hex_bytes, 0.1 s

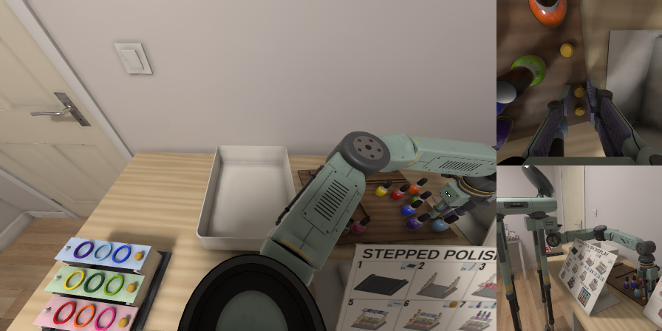R 648 517 265, 21 98 -1, 98 -21 -7, 23. Base. Camera 1348, 0 73 69, 100 0 0

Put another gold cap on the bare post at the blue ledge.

800800800800800800FFF800800800
